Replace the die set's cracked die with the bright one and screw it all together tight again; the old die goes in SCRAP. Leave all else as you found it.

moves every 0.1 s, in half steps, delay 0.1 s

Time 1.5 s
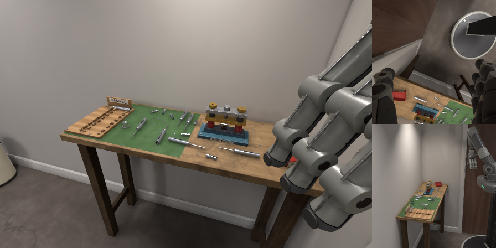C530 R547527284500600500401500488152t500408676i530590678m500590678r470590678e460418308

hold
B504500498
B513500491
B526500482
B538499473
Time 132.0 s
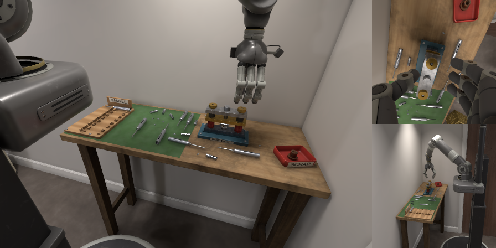C530 R551554409500600495493495400068t500454676i530544678m500544678r470545678e470436392

R456438470
R452452465t500499500
R458470470
R471484480
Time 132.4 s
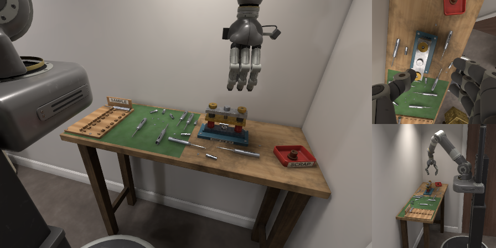C530 R543545403501600495493495400070t500452676i530546678m500546678r470545678e460425386

R485496491
hold
hold
hold
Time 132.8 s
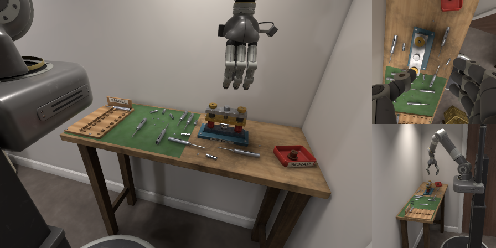C530 R541544402500600495493495400070t500452676i530546678m500546678r470546678e459424385

R500500498
hold
hold
hold
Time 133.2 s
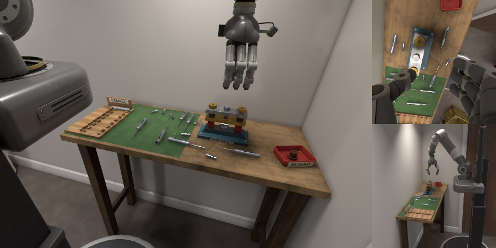C530 R541544402500600495493495400070t500452676i530546678m500546678r470546678e459424385

hold
hold
hold
hold
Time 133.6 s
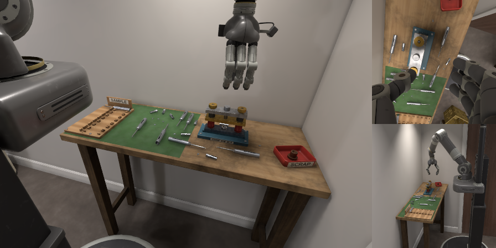C530 R541544402500600495493495400070t500452676i530546678m500546678r470546678e459424385

done
